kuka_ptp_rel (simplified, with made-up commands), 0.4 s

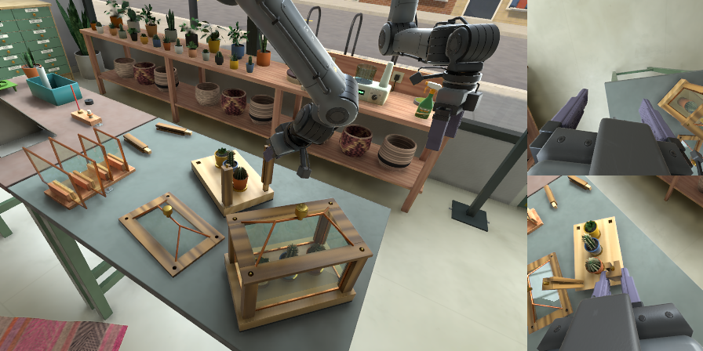R joints 62 21 -122 80 -70 12 -39, 219 -190 179, -63 -11 -77, -17 98 0, 23. L joints -2 8 -22 110 3 -98 40, 421 159 296, 15 6 -99, 35 -94 0, 94. Torso joints 772. Base. Camera 801 -482 607, -72 33 -61, 37 93 8

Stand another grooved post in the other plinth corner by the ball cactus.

R: PTP_REL {A1 -1.22, A2 -0.47, A3 -0.43, A4 -1.34, A5 1.38, A6 -1.32, A7 -0.25}
R: GRIP(0.0)
L: PTP_REL {A1 -0.05, A2 0.03, A3 0.01, A4 0.06, A5 0.00, A6 -0.02, A7 -0.01}
